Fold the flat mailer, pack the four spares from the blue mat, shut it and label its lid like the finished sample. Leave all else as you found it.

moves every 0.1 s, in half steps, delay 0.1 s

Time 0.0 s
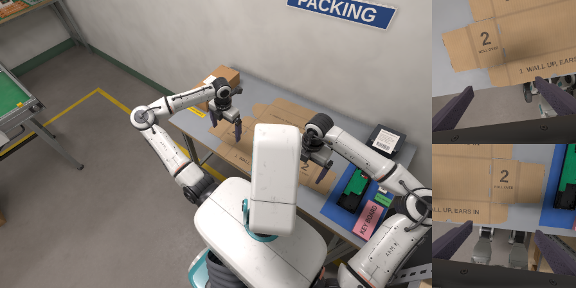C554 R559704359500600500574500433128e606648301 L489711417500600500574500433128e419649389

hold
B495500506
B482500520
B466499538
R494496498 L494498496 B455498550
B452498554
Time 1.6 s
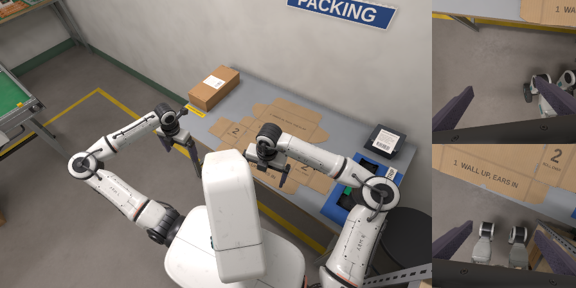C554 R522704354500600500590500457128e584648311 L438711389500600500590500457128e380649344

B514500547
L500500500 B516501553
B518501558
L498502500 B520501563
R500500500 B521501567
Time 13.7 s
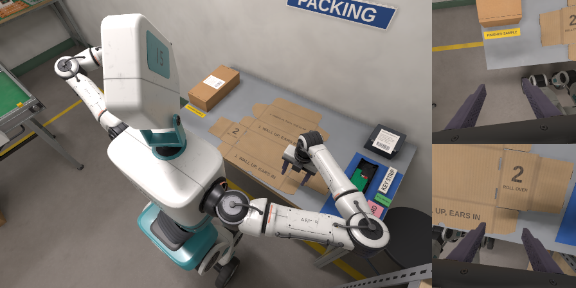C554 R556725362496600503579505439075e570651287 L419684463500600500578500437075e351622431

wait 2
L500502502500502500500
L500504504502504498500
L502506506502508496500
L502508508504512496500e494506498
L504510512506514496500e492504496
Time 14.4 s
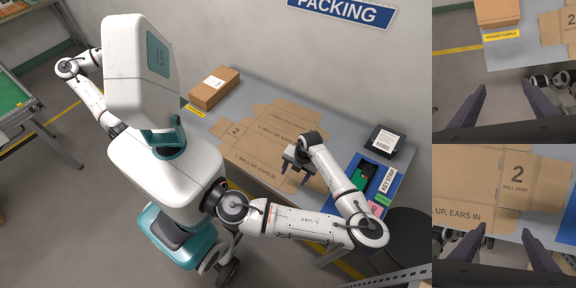C554 R556725362496600503579505439075e570651287 L419685464502600501575499434075e350623431

L506514514506516494500e490512498
L506516516506522492500e488518498
L508518518508526492500e486520498
L511518520512528490500e486524498
L513520520512532490500e484528498
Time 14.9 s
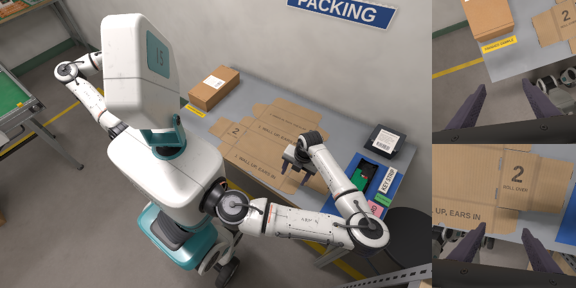C554 R556725363496600503579505439075e570651287 L421689469509599507560500420075e348626431

L517522520514536490500e486532500
L521524523518538490500e486534500
L527524523520542489500e486536500
L533522521522546489500e488542502
L539522519524550491500e490544504
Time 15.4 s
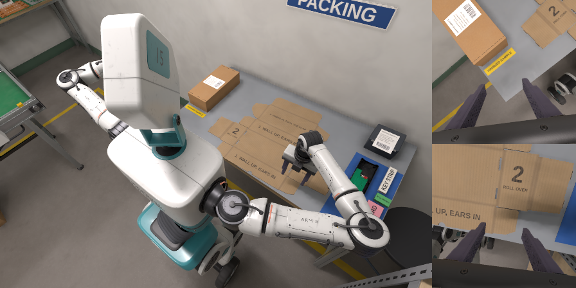C554 R556725363496600503579505439075e570651287 L427695475524596517528510404075e344635431

L548520515528554491500e492544504
L556516512532558489500e494548504
L564512508536560489500e498548506
L572508502540562489500e504546512
L580502496544564489500
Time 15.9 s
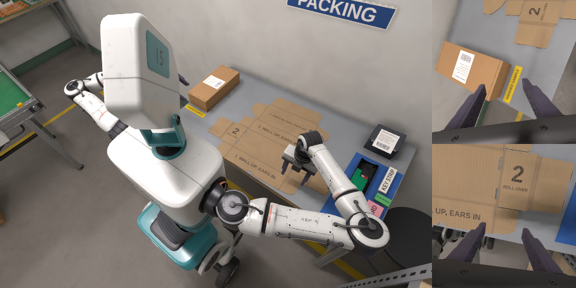C554 R556725362496600503579505439075e570651287 L442700478544586526478539410075e343648432

L590494488550568489500
L599486479556568488500e518546516
L605474471562568484500e520536515
L611458461569570480500e520538515
L613444449577568474500e522536515
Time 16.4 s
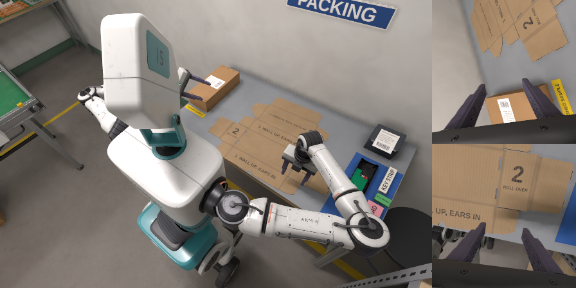C554 R556725362496600503579505439075e570651287 L468696473572564528443577470075e347661436

L606430441579562466500e516528510
L584424438573552462500e508522504
L558424442563540460500e502512500
L534430443553532457500
L516432442543528457500
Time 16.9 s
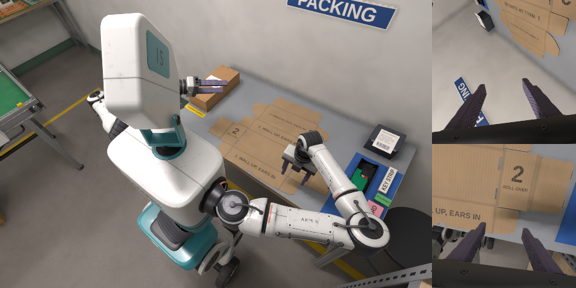C554 R556725363496600503579505439075e570651287 L491676457597519515476583550075e351669439

L502434438539528457500
L492436432537528457500
L486440420537532457500
L483448405537538459500e514516506
L485464400537542465500e526526513
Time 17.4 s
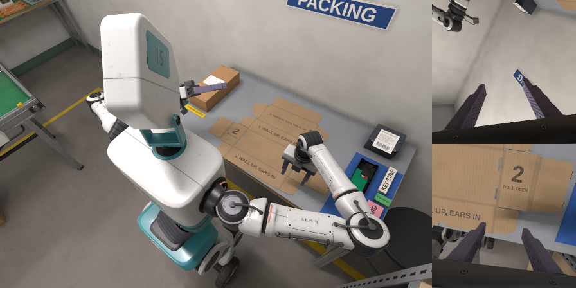C554 R556725363496600503579505439075e570651287 L490659437597478487524558578075e350670438

L491486402535544475500e535530519
L499504406534542485500
L504522412536540493500
L508538418538540501500
L510554426540538507500
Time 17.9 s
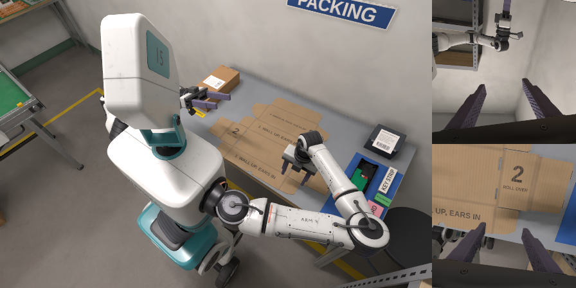C554 R556725362497600503579504439075e570651287 L490660412578475443562524574075e360677443

L510568434544534511500
L509578446546530515500
L507584458548528517500
L505590470552526515500
L503592480554526515500
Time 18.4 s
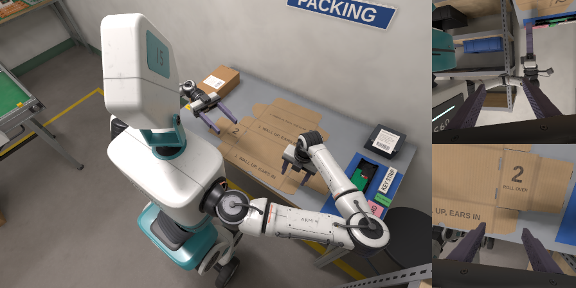C554 R556725362497600503579504439075e570651287 L492680396557513419581505558075e377675452

L498592488558526512500
L494592498560526508500
L490588508562530504500e556462516
L486580518562534500500e554452513
L483572524562538498500e552454509
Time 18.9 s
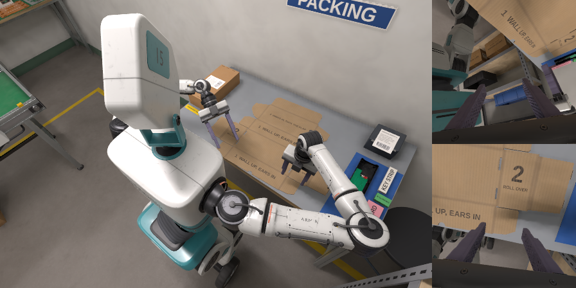C554 R556725362497600503579504439075e570651287 L491705395533561428594486532075e393667457

L481566529560542496500e550460505
L481558535558544496500e546458503
L481546539554544495500e540458501
L483536542548542497500e536460499
L487528544542540499500e534460497
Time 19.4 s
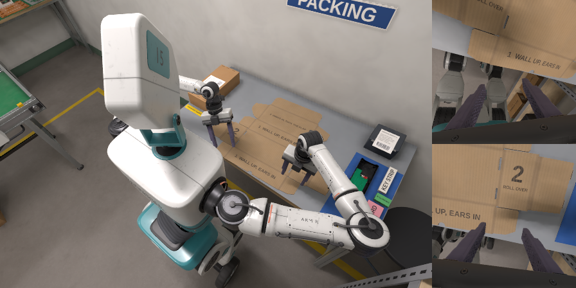C554 R556725362496600503579504439075e570651287 L486720405514591461596478482075e406656458

L489520542538538499500e532466495
L489514540534534501500e526470495
L493510536530528501500e522472495
L495506530524524501500e518478494
L495504522518518500500e512484496
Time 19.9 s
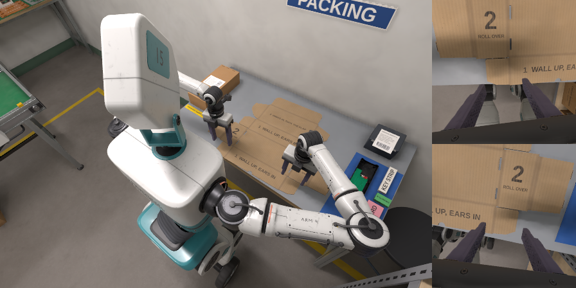C554 R556725362496600503579504439075e570651287 L483725415505599490584490447075e413647457

L498502516512512502500e508488498
L498500510506506502500e506494498
L500500504502502500500e502494498
Le498496500
L500500500
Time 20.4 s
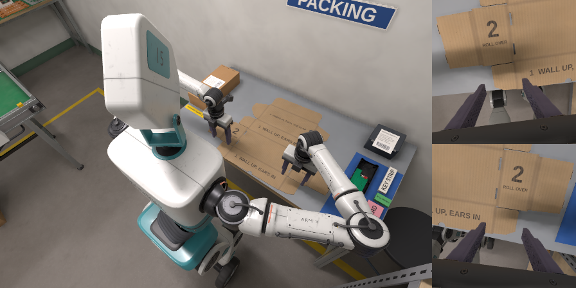C554 R556725362496600503579505439075e570651287 L482725419504600497579495439075e415644457

hold
R500504500 L500504500
R502528500 L502528498
R502558498 L504556498
R504576498 L504576500
R504580498 L502580500
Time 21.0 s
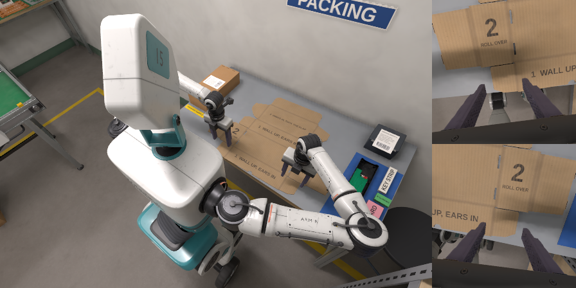C554 R556731362496600503579505439075e570653287 L483732418504600497579495439075e416647457

R502560500 L502562498
R500536500 L502536500
R500516500 L500516500
hold
hold
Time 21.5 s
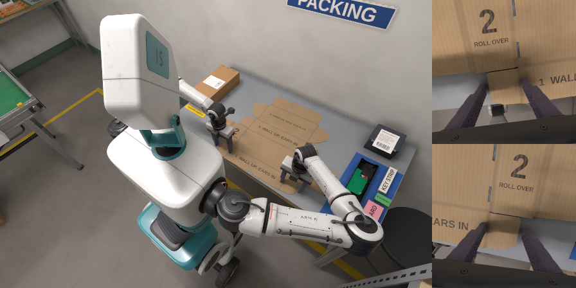C554 R557744362497600503579504439075e571657289 L483744418504600497579495440075e419654456

R492502504 L506506494
R486498510 L514502488
R486494510 L514498490
R494492504 L508494494
R498490502 L504490496
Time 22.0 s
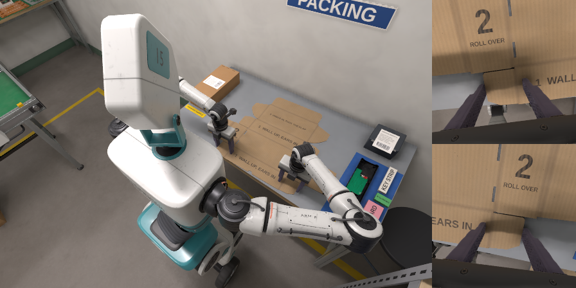C554 R555744363497600502579504439076e571657291 L485744417503600498580496440076e421655456

R498488504 L504488496
R496484504 L504484496
R494482504 L506480496
R492476506 L508474494
R490472508 L512470490
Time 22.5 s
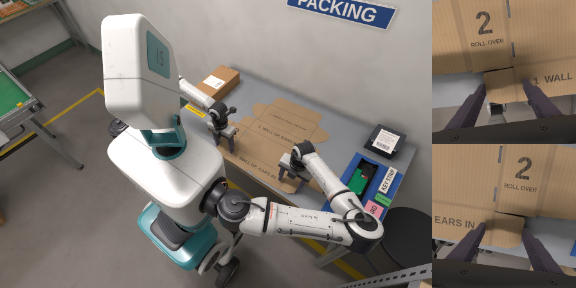C554 R555741364497600502579504439076e571656290 L485741417503600497580496440076e421653456

R484468512e504482506 L516468486
R480468515502500502500 L520468485
R471476521506500508500 L529474479494502492500
R467484525512500514500 L535482473488502486500
R457490533515500520500 L545488467485500480500
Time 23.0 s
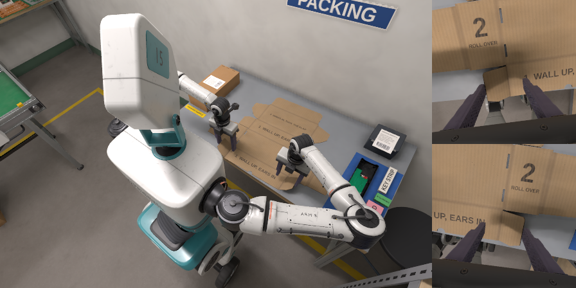C554 R551733366496600503579505439077e571653292 L488734414504600497579495439078e423650455

R449498539517498524500 L553494459481500475500
R451510537519498527500 L555506459479502473500e486526506
R457524531517498526500 L547522463479502475500e482532506
R465536527513498522500 L539540471482502482500
R469546521 L529550479488500490500
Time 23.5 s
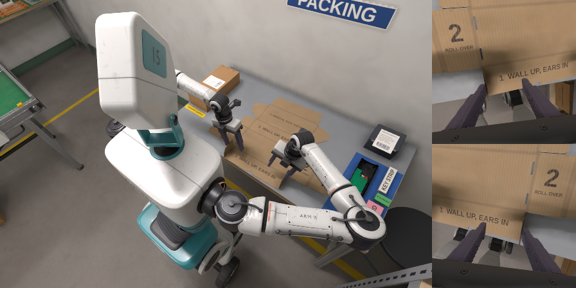C554 R541726374482597515577523441073e571653292 L499726406520597486577476441073e423650455

R478554515506500508500 L524550485
R478524517 L522520483498500492500
R482522512 L514520486
R488526510 L512526490
R494524508 L510524494
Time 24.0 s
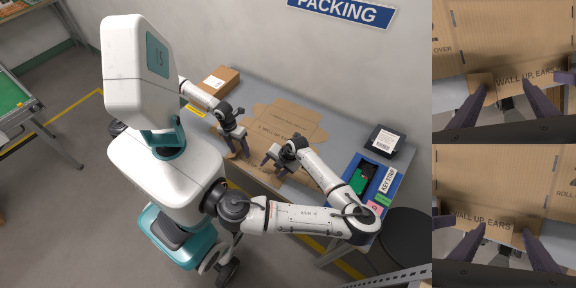C554 R535736379476595519576530442075e572657295 L505736402524595482576470442075e427657454

R496516504 L506518496
R498510502 L502510498
hold
hold
R492504504500502502500 L498506506498504500500
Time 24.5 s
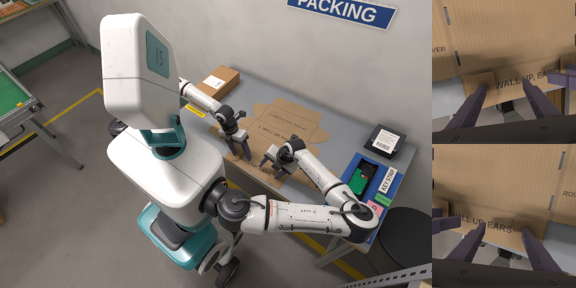C554 R534739380476595519576530442075e572659297 L506739401524595482576470442075e428659453

R486504508500506502500 L494506512498506500500
R482504512500508502500 L492506518500508498500
R482504510500506502500 L492506518500508498500
R488504506502504502500 L496506512
hold
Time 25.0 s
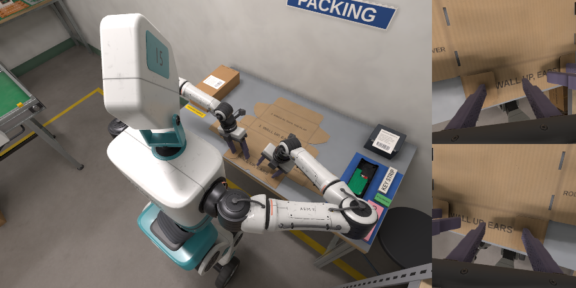C554 R531739381478595520573530438075e572659299 L504739404523595480572469438075e425659454

hold
R496476502 L500478502
R500448502500500502500 L500450506
R520428507498500498500e502466498 L503428522502500502500
R544426513496500496500 L507426544504500504500
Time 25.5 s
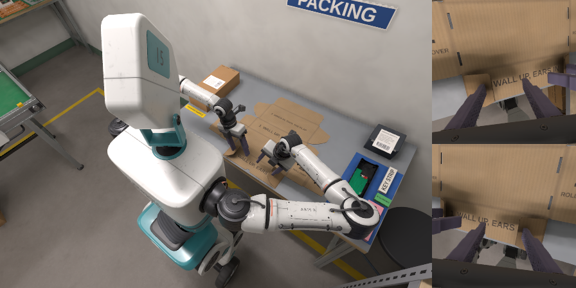C554 R531732382478595520572530438075e572657298 L504732405523595480572470438075e424656455

R571454524492500494500 L514454572506500508500
R591488528490500492500 L517486593508500510500
R601502533490498490500 L517502603510500512500
R603504533490498488500 L517504605510500512500
R603506531490500488500 L517506605510500510500
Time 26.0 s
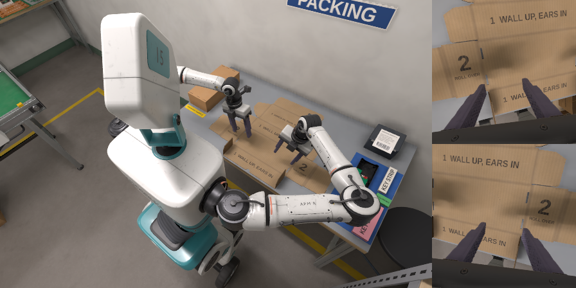C554 R554724389484598513575520437075e572652305 L508724428514598487575481436075e425650455

R603506531490500488500e499492552 L517506605512500510500e532494487
R603510533490500486500e494494560 L517510605512498510500e534496485
R599516535492500486500e490498560 L519516599510498508500
R581544534494500490500 L522544583508500506500
R561568534 L526568563506500504500
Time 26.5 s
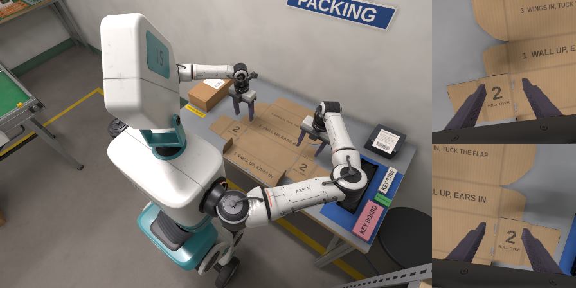C554 R581727398494600504576507436075e571651320 L513728455505600495576493436075e434651451

R539576525498500496500 L521574541
R522568517 L513568520
R508550508 L506550508
R502532502 L504532502
R500516500 L502514500
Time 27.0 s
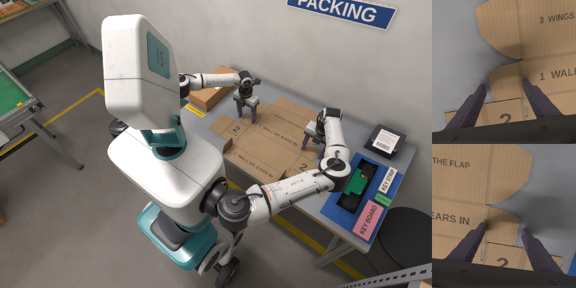C554 R588744403496600503576505435075e568660331 L516744463504600496576495435075e443661445

hold
hold
R492500508 L510506492
R484498514 L518502486
R488494512 L518498484
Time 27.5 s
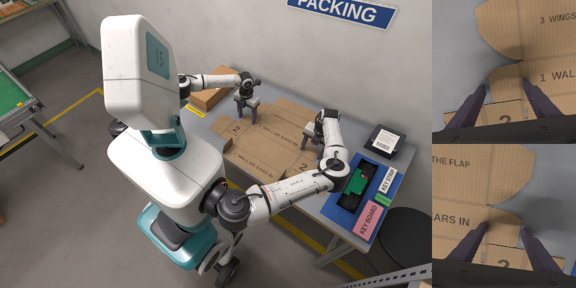C554 R587744404497600503576504436075e568660332 L517744463503600497577496436076e444662445

R498492504 L508496492
R498490504 L504492496
R496488504 L504488496
R496486504 L504484496
R494482504 L506482494
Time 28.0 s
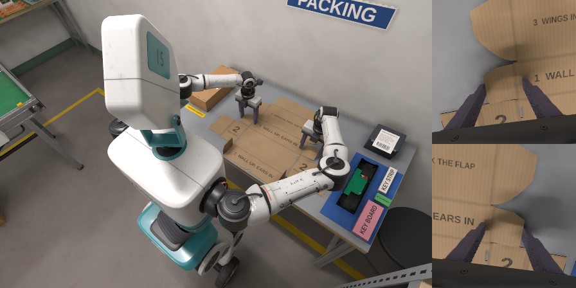C554 R586742405497600503576504435076e567659332 L519743462503600497576496436076e445661444

R492478506 L508476492
R490474510 L510472490
R484470514 L514468486
R484470514 L516468484
R478476517506500506500 L523474481496500494500
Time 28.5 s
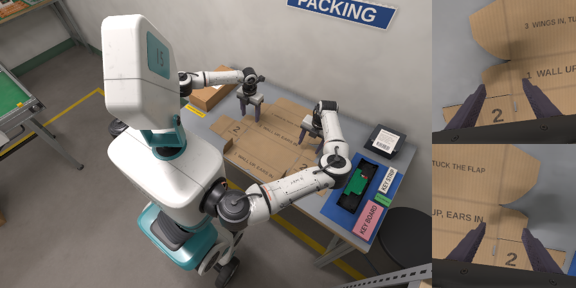C554 R583735407497600503576505435075e567656333 L521736459504600497576495435075e446658444

R473484523512500512500 L529484477490500488500
R469488527514500516500 L533488473486500486500
R465488531514500516500 L535488469484500484500
R465490529516500518500 L533490471484500482500
R469496525516500518500 L529496475484500482500
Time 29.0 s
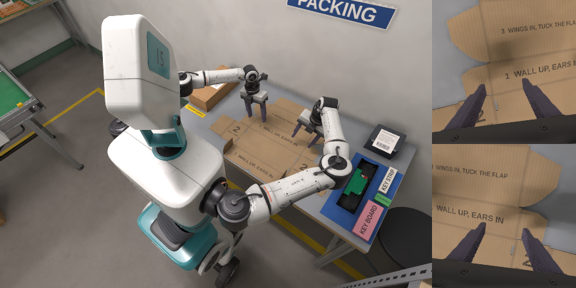C554 R575731414484598514575521437075e568657332 L530731452516598486575479437075e447658443

R473504523510500512500 L529504477490500488500
R473514523504500506500 L527514477496500494500
R475520521 L525518479498500498500
R482524516 L518524484
R486526512 L516526488
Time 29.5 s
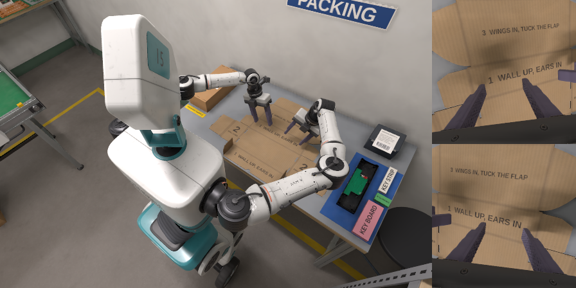C554 R568734420476595520573531438075e567660334 L537734446523595480573469438075e448661442

R490526510 L512526492
R492522506 L506524494
R496518502 L502518496
R500510502 L502508498
hold
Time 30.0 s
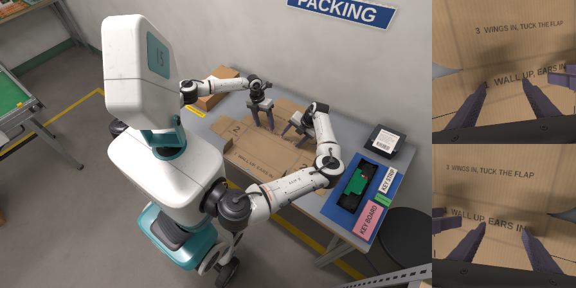C554 R566740422476595519573531438075e566663336 L539740444523595480573469438075e451665439

R500500500
hold
R502500498500500498500 L498500502502500502500
R510496490490500488500 L490498510510500510500
R525490479483500478500 L477492519517500520500
R543488463479500473500e498464512 L459490535521500527500
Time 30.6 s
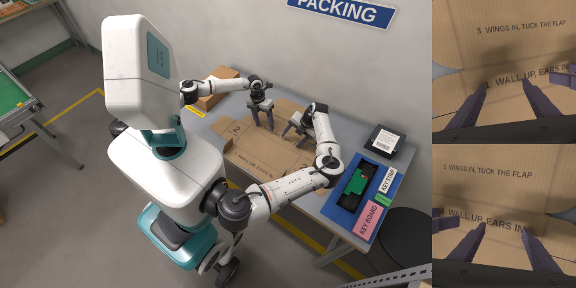C554 R567740421480597517574526438075e565662337 L538740445520596483574474438075e452664438

R561492448479500475500 L441492550521500525500
R572498440486500486500 L430496560514500514500
R574506438 L426506562
R557518452 L445518549500500502500
R535530469 L465528529
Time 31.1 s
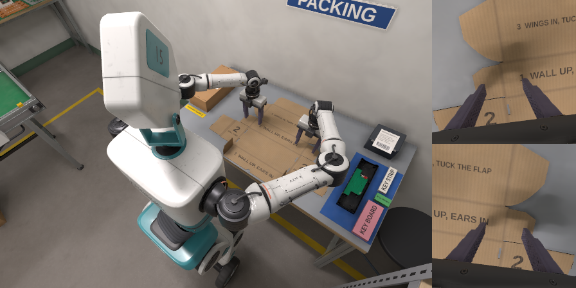C554 R583738407497600503576505435075e567657333 L522739459504600497576495435075e448659442

R516532484 L484530512
R504524496 L496524502
R494512506 L506514496
R490502510 L510506492
R490500510 L512504490
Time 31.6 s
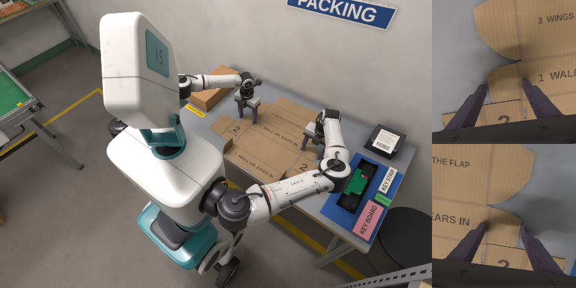C554 R587744403496600503576505435076e568660331 L518744462503600497576496435076e445662444

R494500506 L512502488
R498500504 L510502490
hold
hold
hold
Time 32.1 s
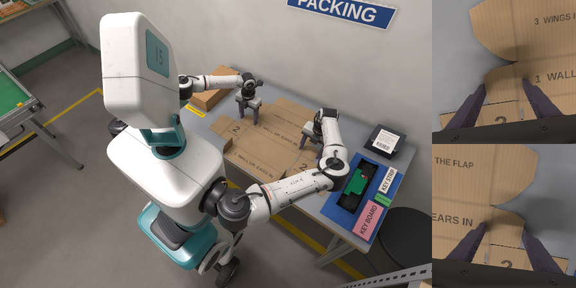C554 R586744404497600503576505435076e567660332 L519744462503600498576497436076e446662443

R498496502 L504498496
R496492504 L504494496
R496490504 L504490496
R496488504 L504488494
R496486504 L506486494
R496482504 L506482494
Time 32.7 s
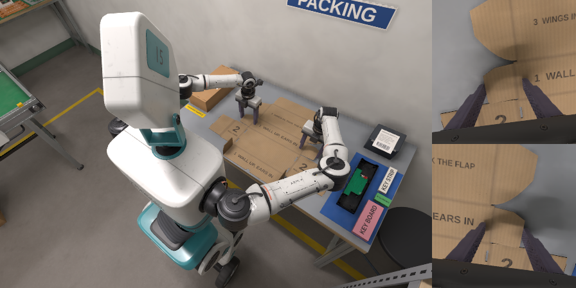C554 R586742405497600503576504435076e567659332 L519743462503600497576496435076e446661444

R494478506 L510476490
R490472510 L512472488
R486468514 L516468484
R482468518 L520466483
R475476521506500506500 L527474477494500492500
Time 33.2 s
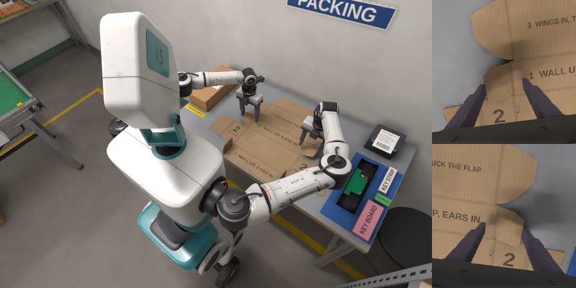C554 R584736406497600503576504435076e567656332 L520737460503600497576496436076e446658443

R469484527512500512500 L533484471488500486500
R465490531516500518500 L541490463484500482500
R465490531516500518500 L539488467484500482500
R467490527516500518500 L535488471484500482500
R469494525516500516500 L529494475484500484500
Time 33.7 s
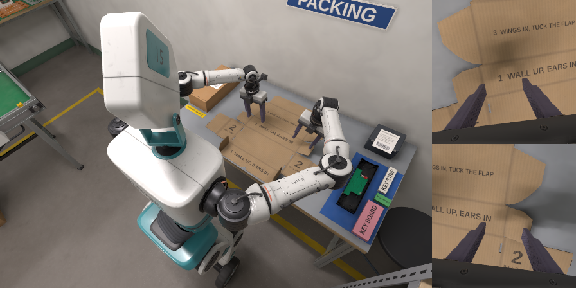C554 R576731413486598512575519436075e567657332 L529732453514598488575481437075e446658443

R473504523510500512500 L529504477488500488500
R473512523506500506500 L527512477494500494500
R477520521502500502500 L525520479
R482524516 L520524485500500498500
R486526514 L514526488
